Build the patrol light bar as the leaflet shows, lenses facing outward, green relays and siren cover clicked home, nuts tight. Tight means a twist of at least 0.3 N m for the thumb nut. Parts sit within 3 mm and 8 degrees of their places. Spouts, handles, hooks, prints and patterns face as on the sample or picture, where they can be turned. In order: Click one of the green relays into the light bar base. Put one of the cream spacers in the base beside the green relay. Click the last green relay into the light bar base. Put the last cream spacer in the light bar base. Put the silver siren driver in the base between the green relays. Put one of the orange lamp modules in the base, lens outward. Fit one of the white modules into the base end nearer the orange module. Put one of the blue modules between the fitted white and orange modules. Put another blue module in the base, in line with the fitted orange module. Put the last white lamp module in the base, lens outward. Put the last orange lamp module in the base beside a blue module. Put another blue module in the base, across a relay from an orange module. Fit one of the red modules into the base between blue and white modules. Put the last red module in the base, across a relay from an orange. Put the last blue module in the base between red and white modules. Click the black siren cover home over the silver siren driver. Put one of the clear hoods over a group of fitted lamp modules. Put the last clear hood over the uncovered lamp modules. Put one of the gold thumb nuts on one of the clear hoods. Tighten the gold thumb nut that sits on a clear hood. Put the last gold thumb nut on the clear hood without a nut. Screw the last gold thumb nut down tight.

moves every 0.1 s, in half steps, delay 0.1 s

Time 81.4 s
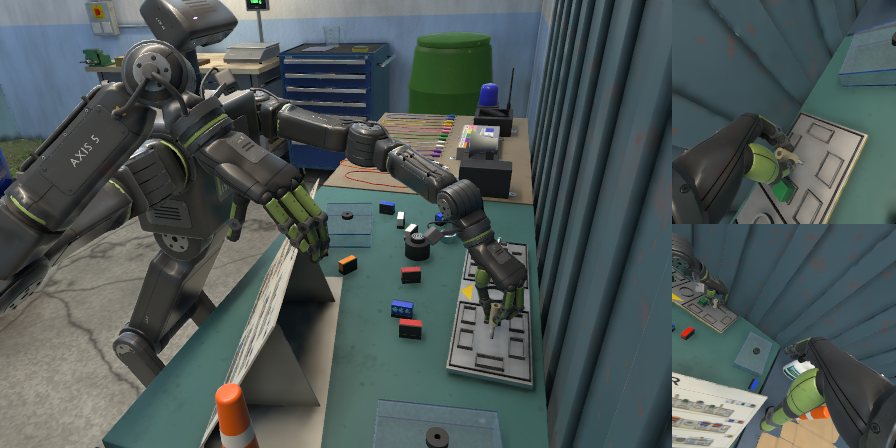C529 R477577372499600501595501469096t515488623i521606624m504606625r487607622l472604602e397574358 L566653420502600499434502575007t515466624i524444625m507443625r490457556l478459551e511595505

L497532503
L499520503
L499512503
L497506503
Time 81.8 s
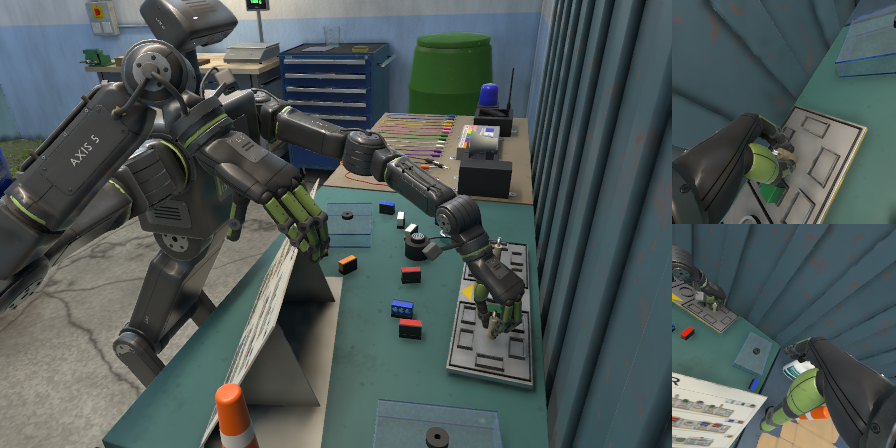C529 R477577372499600501595501469096t515488623i521606624m504606625r487607622l472604602e397574358 L566659420502600499434502575007t515466625i524444625m507443625r490457556l478459551e510598504

hold
hold
Lt501494498i500503499m500502499
L497496503t500501500i500501500m500501500
L497492503t500502500i500498500m500498500
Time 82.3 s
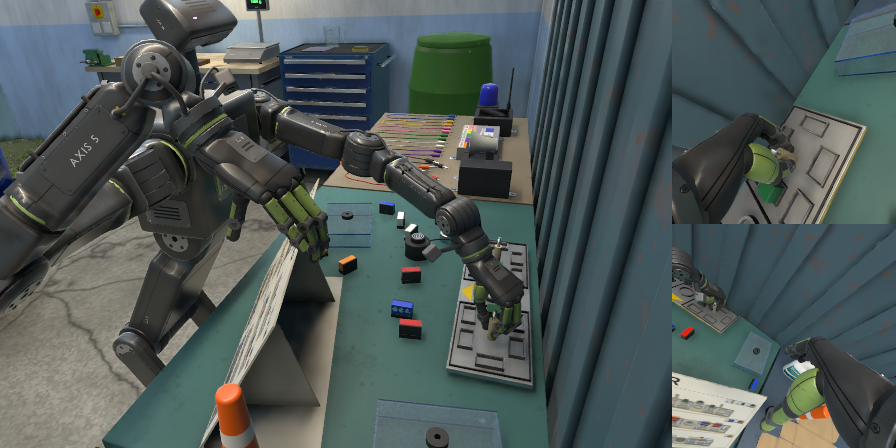C529 R477577372499600501595501469096t515488623i521606624m504606625r487607622l472604602e397574358 L566659420502600499434502575009t515467625i524444625m507443625r490457556l478459551e510598504

L499486503t500504500i500496500m500496500
L497468503t500509500i500488500m500488500r500501502l500501502
L497450503t500509500i500487500m500488500r500504503l501503503
L497440505t500505500i499491500m500493500r500502506l500502505
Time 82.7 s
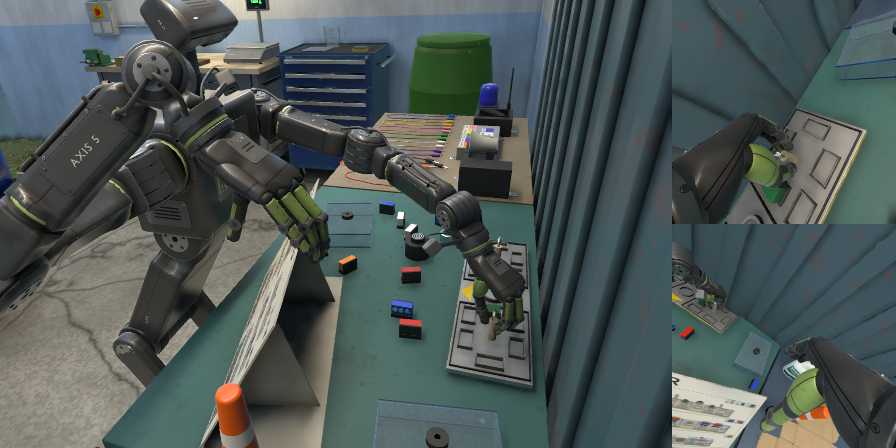C529 R477577372499600501595501469096t515488623i521606624m504606625r487607622l472604602e397574358 L566653420502600498434502575027t515475625i524434625m507433625r490459557l478460553e511595505

L497442505t500501500i500497500r500501504l500501503
L497456505r500500503l500500502
L497472503t500499500r500500502l501500502
L497486503r500500502
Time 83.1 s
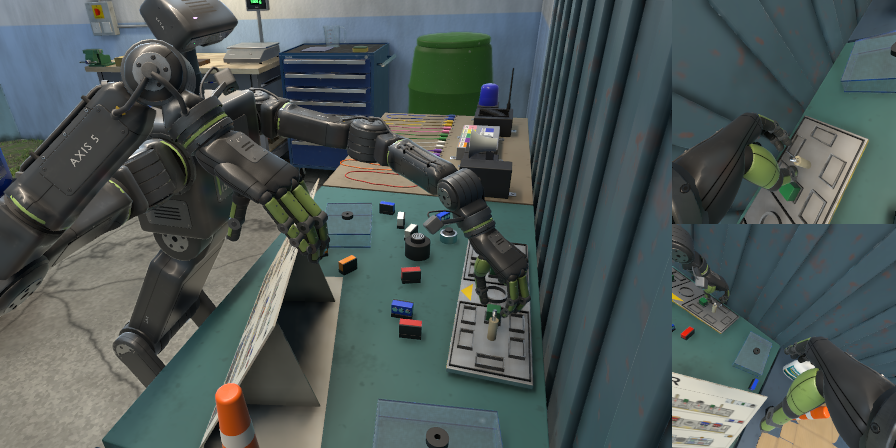C529 R477577372499600501595501469096t515488623i521606624m504606625r487607622l472604602e397574358 L566644420502600499434502575030t515476625i524430625m507431625r490460562l478461556e513591507

L499492503r500500502
Lr500500502l500500502
Lr500500502
L498498507t500506500i500495500m500494500r500500502
